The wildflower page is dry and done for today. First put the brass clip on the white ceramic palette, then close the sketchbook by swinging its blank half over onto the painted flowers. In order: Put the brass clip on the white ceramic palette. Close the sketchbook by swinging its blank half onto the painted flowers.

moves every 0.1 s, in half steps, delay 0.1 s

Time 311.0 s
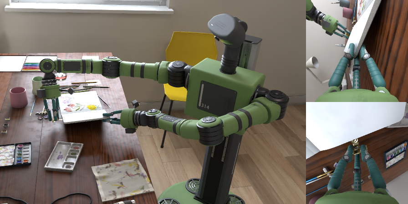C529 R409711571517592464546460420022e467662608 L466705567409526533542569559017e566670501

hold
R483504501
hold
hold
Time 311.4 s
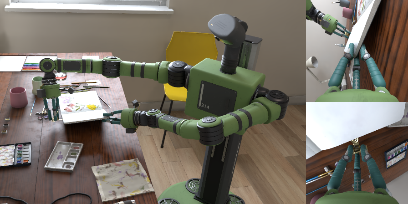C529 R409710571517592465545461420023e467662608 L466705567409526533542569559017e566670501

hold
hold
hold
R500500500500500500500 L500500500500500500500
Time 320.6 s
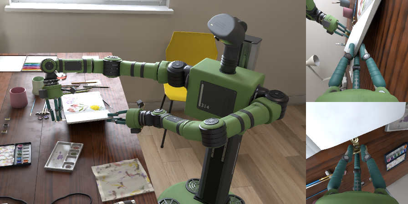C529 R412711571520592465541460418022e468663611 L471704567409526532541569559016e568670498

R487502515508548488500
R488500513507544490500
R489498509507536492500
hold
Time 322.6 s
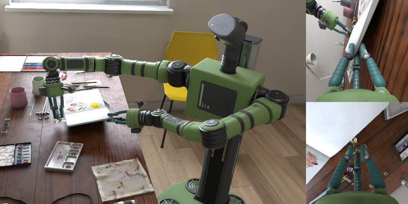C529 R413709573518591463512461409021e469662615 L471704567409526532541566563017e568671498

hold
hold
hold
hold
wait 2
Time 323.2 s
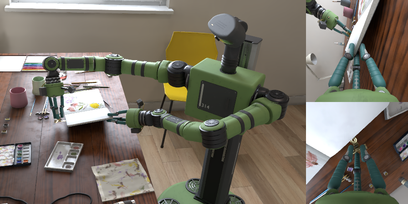C529 R413709573517591463512461409021e469662615 L471704567409526532541566563017e568671498

hold
hold
hold
hold
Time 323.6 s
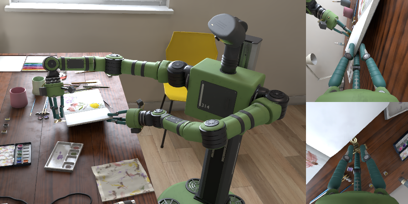C529 R413709573517591463512461409021e469662616 L471704567409525533541566563016e568671498

hold
hold
hold
hold
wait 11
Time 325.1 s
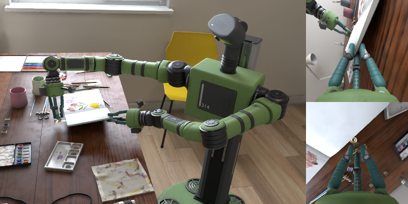C529 R413709574517591463512461409021e469662616 L472704567409526533541566563017e568671498

hold
hold
R497498501503500499522
R496488505503498499500
R494478506501490504500
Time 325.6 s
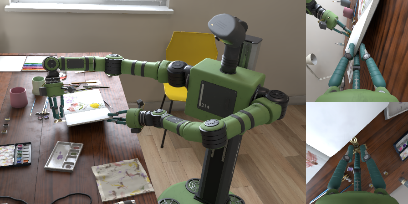C529 R413709574518591463512461409020e469662615 L472704567409525533541566563016e568671498

R493470508499482510500
R493468508497474516500
R494472506496470518500
R494478505496466520500
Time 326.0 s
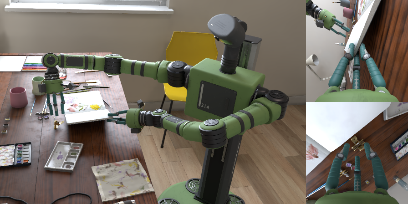C529 R411705575516592464521461410043e469661615 L472704567409526532541568561016e568671498

R495482503496468520500
R497488503498478514500
hold
hold
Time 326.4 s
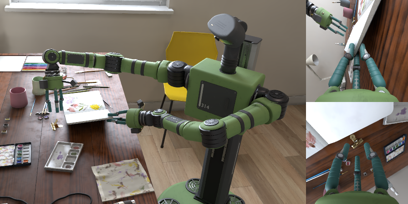C529 R410702575513593465540463416043e469660616 L472704567409526532541568561016e568671498

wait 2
R500500500
R499500497502498501500
R498504493507488504500
R497508489514478509500
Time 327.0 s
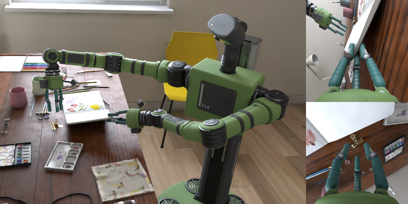C529 R410702576512593466543464417043e469660616 L472704567409526532541568561016e568671498

R497512484519470512500
R495514482522466515500
R495516484522464515500
R495516484522464515500
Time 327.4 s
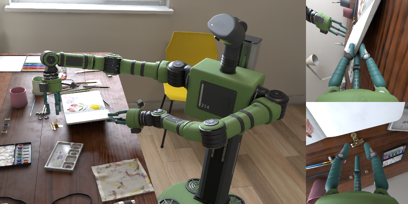C529 R410704573510597478558476422043e468660612 L472704567409526532541568561016e568671498

R495514484523464514500
R495514482523466514500
R495518484523466514500
R495526484521470513500
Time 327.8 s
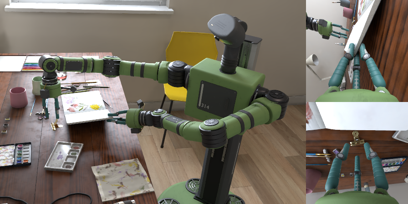C529 R409706570506600492574491434043e467661607 L472704567409526532541568561016e568671498

R497534489513478511500
R500538494
R501538498
R499534502
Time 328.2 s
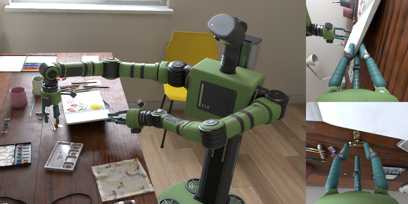C529 R408712569500600500582500443043e467662605 L472704567409526532541568561016e568671498

R500524500500500500500
hold
hold
R500500500500500500460
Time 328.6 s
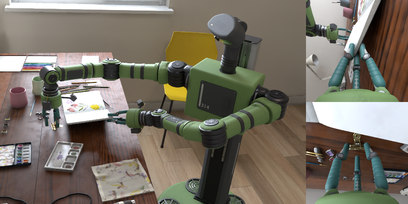C529 R408715569500600500582500443043e467664606 L472704567409526532541568561016e568671498

R500500500500500500460
R500500500500500500460
hold
hold
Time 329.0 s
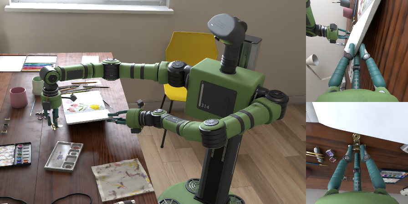C529 R408716569501600500582500443019e467664606 L472704567409526532541568561016e568671498

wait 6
R501500498
hold
hold
R496486499
R491468495
R485444483500504500500
R482432465500510500500
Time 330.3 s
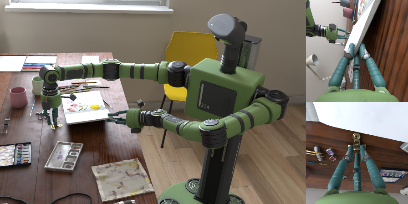C529 R408714568501600500582500443019e467663605 L472704567409526532541568561016e568671498

R486440431502522501500
R495460398502532501500
R514480376501538503500
R531492369501542503500
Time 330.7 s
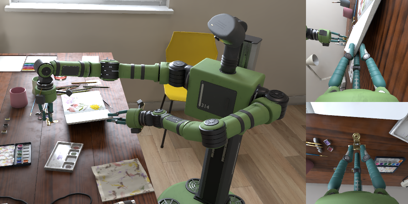C529 R405704559501600500576499435019e466659590 L472704567409526532541568561016e568671498

R553498374499542502500e511502447
R567500381500540500500e508508463
R574506393498534499500e503514476
R569512409499530497500e503512476
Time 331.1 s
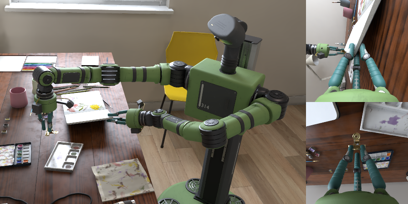C529 R412703538500600501559501419019e468658578 L472704567409526532541568561016e568671498

R553520433499522497500
R535524456500516500500
R517520480500508500500
R507512492
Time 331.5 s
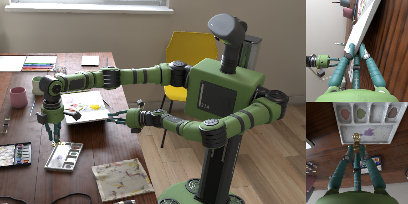C529 R422706525500600501546500411019e469660575 L472704567409526532541568561016e568671498

hold
hold
hold
R499510502 L496498501501496498500
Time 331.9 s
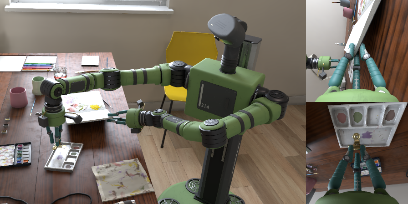C529 R423707524500600501545500411019e469661575 L472704567409526532541568561016e568671498

R499520502502500501500 L491498501501494498500
R499530502504500501500 L487500502501492498500
R499532502 L485500500500490500500
R500528500 L485500500500488500500
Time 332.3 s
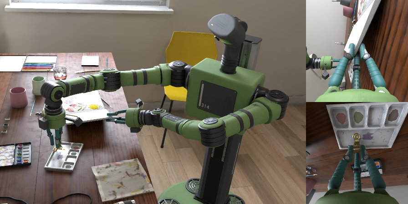C529 R423711524500600502545502411019e469662575 L470704567408526531540568562016e567670499

R500524500500500500523 L487500500500488500500e493512517
L487500502500490500500e498526514
L487500500502492501500e503542511
L491500501503494499500e504532508
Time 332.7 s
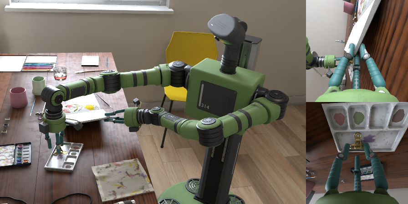C529 R423714524500600502545502411042e469664575 L468704568407526525536568563016e566672502

hold
hold
hold
hold
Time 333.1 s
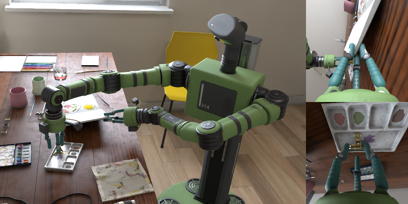C529 R423714524500600502545502411042e469664575 L467704568407526525536568564016e566676503

R500486500
R500468500502500501500
R503444505506496502500
R504430514512490502504
R508436528520484502500
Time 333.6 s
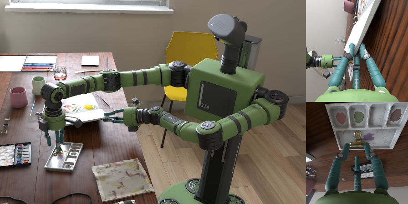C529 R423710524500600503545503411042e469663575 L467704568407526525536568564016e566676503

R511450537529478503506
R513470544534472505500
R513480546536470505503
R512488548536470505500e496490513 Le499502502
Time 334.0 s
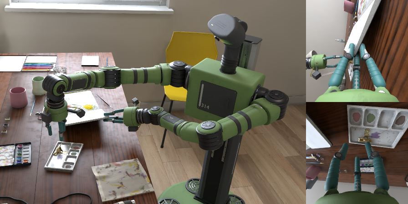C529 R424701530497599516555515418049e469658574 L467704568407526524536568564016e566676503

R513488546536470505500e496484518
R513488546536470505500e496476520
R512490548536470505505e495468522
R511494550536470505500e496470526
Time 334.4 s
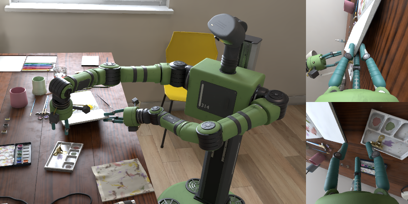C529 R426699537489593535567533434052e468656577 L467704568407526524536568564016e567676503

R508500553534472505500e495472528
R502518553527478502500e495482530
R494532551516488501500e494494532
R489536543e495504530
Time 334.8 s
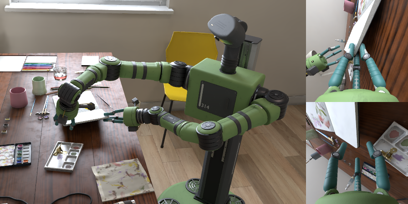C529 R428698546479584550575547454057e468651582 L467704568407526524536568564016e566676503

R488530532503498499500e497504524 L500500500500498500540
R491518520
L500498500
hold
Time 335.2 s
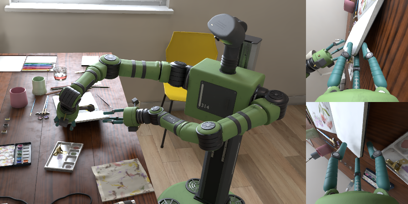C529 R426704552478582552577548457057e467652586 L467704567406526524535568565038e567676503

hold
L500500500
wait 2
R506494506499488497500 L520492496
R511486512497476495500 L543484491
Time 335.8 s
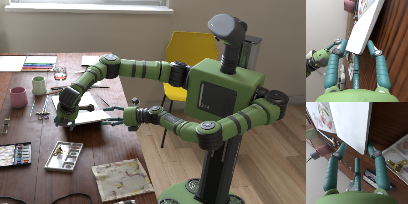C529 R426704552478582552577548457057e467652586 L467704568406526524535568565056e566676503

R510476516495466490500 L568472484
R503466518493460487500 L582466480503500499500
R495462515490456484500 L582458480512498495500
R490462518488454484500 L571454481523498493500
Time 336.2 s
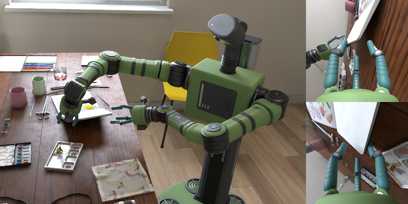C529 R427700555473585545586542472057e467651594 L478700565406526524535567565056e570674496

R490462520485454487500 L557454487533498489500
R488460524485456489500 L543456491538498487500
R485456527483456493500 L533458494540496485500
R484454531480456496500 L531458495542496486500
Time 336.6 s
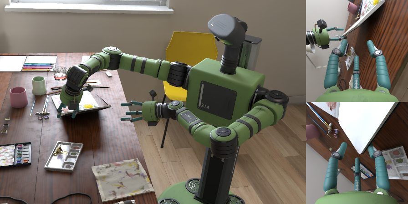C529 R425693558470591530594534492057e467650604 L488692563408527527538552577056e576672488

R484450543477460501500 L529458495542496486500
R489448555472466504500 L529458495542496486500e526514479
R496448572468478500500 L529458495542498486500e525514481
R504452585468488494500 L529460495542498486500e525514481
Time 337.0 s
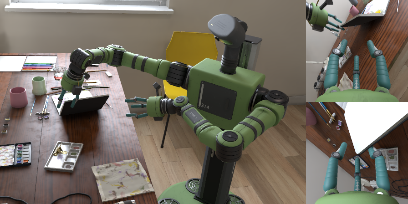C529 R423685565465593510594534509057e470652618 L493685562409528532539528587056e580673484

R510458595469494490500 L530460493542498486500e524512483
R514464601470498488500 L530460493540496485500e522512484
R515470604473502487500 L527462494538496487500
R517476606473506487500 L524468497531498489500
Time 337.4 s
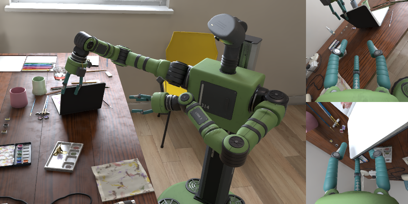C529 R424678580470595491595531506057e476658633 L498679560411527537539503592056e584675481

R517484606475510488500 L516478497521498492500
R519492607475512486500
R522498608473514485500e545530550
R525504607474516483500e554520555
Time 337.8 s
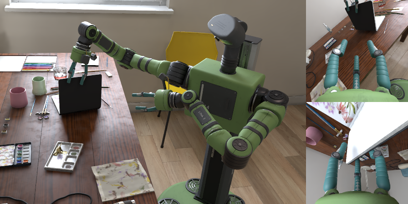C529 R427675598476595478597524497057e483665643 L500675560412526539538491592056e586676479

R527514605474516483500e558512556
R526522603474516481504e564506556
R520532601474514481500e563500552
R515542597476512482512e561492547
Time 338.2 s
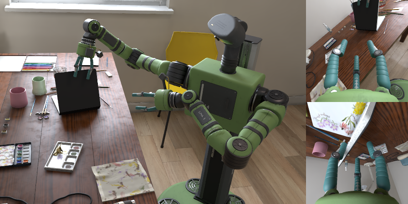C529 R432678616483592465598512485060e493668652 L500675560412526539538490592056e586676479

R506554592476512482500e553488538
R500564586479516481509e539480529
R495572576479518481500
R490580564481518479505
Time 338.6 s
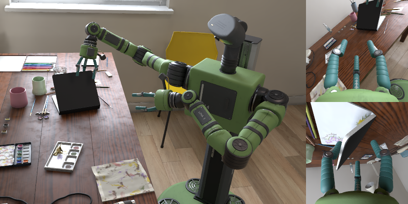C529 R433687631490588453597499477078e501666659 L500675560412526539538491592056e586676479

R488580551485516483500
R488580538490512486500
R491572529492508491500
R494562519 L500500500
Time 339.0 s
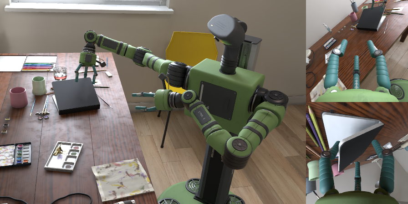C529 R431700639494584446594487470082e502667659 L500675560412526539538491592056e586676479

R494552513
R494544511501500498500
R494532513
R493520515
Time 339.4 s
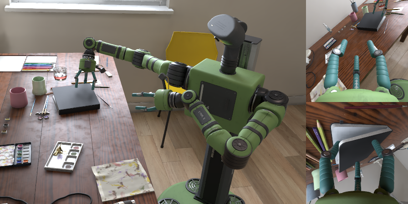C529 R430709642495583445594485469082e501670658 L500675560412526539538491592056e586676479

R493510515
R494506513
R494506513
R494504513
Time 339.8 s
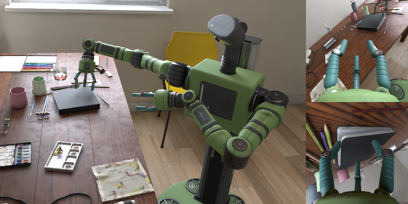C529 R429711644495583445594485469082e499669656 L500675560412526539538491592056e586676479

R494502513
R496498513
R497488516
R498476518
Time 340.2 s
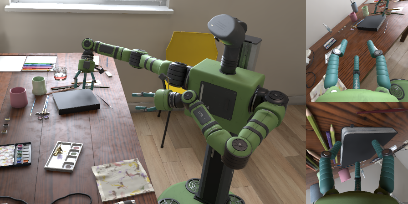C529 R428711646495583445594485469082e497669655 L500675560412526539538491592056e586676479

R503450518
R510426516
R515410513
R518408510
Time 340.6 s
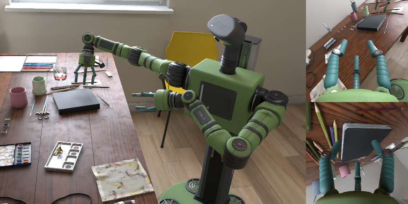C529 R429702649495583445594485469082e496665655 L500675560412526539538491592056e586676479

R515422507e508456507 Le499500502
R511440506e507458504
R507464504e503466503
hold
